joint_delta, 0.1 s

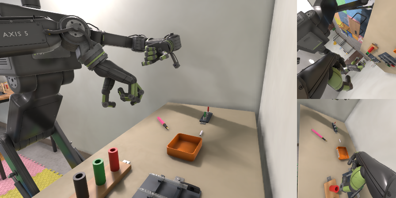R joints 73 40 -77 106 63 -62 22, 500 -75 936, 1 -4 -100, 71 70 -2, 25, tips 17 19 106, 16 75 107, 7 44 74, -10 40 66, -21 39 60. L joints 72 58 -76 87 -26 71 -5, 495 149 1052, 48 -87 -12, 86 43 29, 17, tips 17 -24 107, 17 -68 108, 7 -44 74, -10 -40 66, -21 -39 59. Torso joints 417. Base. Camera 786 -435 1087, -47 84 -27, 88 48 -4

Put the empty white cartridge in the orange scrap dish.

R500499500499500500500499t500500500i500500500m500500499r500500500l500500500 L447495520498581395536501t500502500i500503499m500500500l500500500 B500500500
